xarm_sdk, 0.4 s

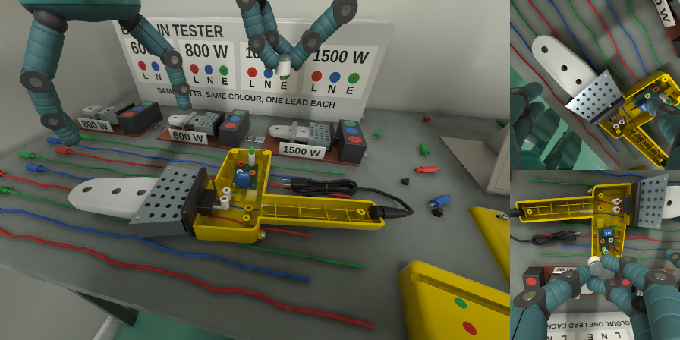R 427 44 209, 3 11 -99, -14 98 11, 0, tips 0 -12 145, 12 14 147, -12 -2 142. L 375 216 149, -1 0 -100, 80 -60 0, 110, tips 0 64 146, 12 -63 147, -12 -63 147. Base. Head 14 40. Camera 191 20 246, 75 18 -64, 23 -97 0
right.set_servo_cartesian([427.2, 43.9, 209.0, 173.9, 2.8, -172.0])
right.set_gripper_position(3)
right.move_thumb(0.0, -11.8, 144.8)
right.move_index(11.5, 13.6, 146.8)
right.move_middle(-11.5, -2.2, 142.0)
left.set_servo_cartesian([374.8, 215.6, 149.4, -179.8, 0.4, 52.8])
left.set_gripper_position(740)
left.move_thumb(0.0, 64.1, 145.6)
left.move_index(11.5, -62.7, 146.6)
left.move_middle(-11.5, -63.0, 146.9)
base.move(0.0, 0.0, 0.0)
head.move(13.6, 39.9)

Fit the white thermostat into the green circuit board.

right.set_servo_cartesian([444.0, 100.3, 142.8, 173.8, 3.3, -173.5])
right.set_gripper_position(0)
right.move_thumb(0.0, -0.2, 140.1)
right.move_index(11.5, -5.9, 137.9)
right.move_middle(-11.5, -4.2, 141.0)
left.set_servo_cartesian([374.6, 215.6, 149.6, -179.9, 0.4, 52.8])
left.set_gripper_position(737)
left.move_thumb(0.0, 63.6, 145.4)
left.move_index(11.5, -63.3, 147.2)
left.move_middle(-11.5, -63.3, 146.9)
base.move(0.1, -0.1, 0.0)
